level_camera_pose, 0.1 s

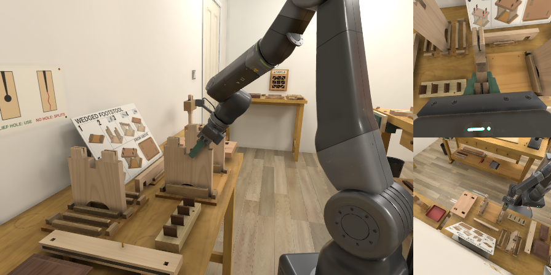R -39 276 795, -58 80 15, 25 0 97, 22. Base. Camera 441, 0 27 96, 100 -1 0
R490569449442580515525500597022 B500500500

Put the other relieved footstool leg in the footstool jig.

R490569449442580515525500597050
